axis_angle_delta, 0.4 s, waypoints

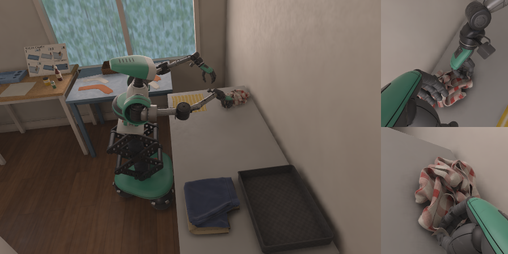R 722 68 15, 5 4 -100, 76 65 6, 1, tips 16 44 121, 21 60 124, 4 60 125, -13 56 122, -28 58 109. L 615 205 183, 7 -4 -100, -81 57 -8, 45, tips 15 -17 124, 21 -76 125, 4 -77 125, -13 -77 122, -28 -79 109. Base. Camera 312 -1594 1173, 6 78 -62, 99 -12 -6

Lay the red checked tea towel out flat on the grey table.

right position: -0.1 -0.2 1.3; rotation: 0.17 0.79 -0.58 0.8; gripper: 0.0; thumb: 0.2 1.9 -0.9; index: -0.1 -1.4 -0.5; middle: 0.0 -0.8 -0.3; ring: 0.0 -0.1 0.0; little: 0.0 -0.1 0.0
left position: 0.1 0.0 -0.1; gripper: 4.4; thumb: 0.0 0.0 0.0; index: 0.0 0.0 0.0; middle: 0.0 0.0 0.0; ring: 0.0 0.0 0.0; little: 0.0 0.1 0.0
base: 0.0 0.1 0.0
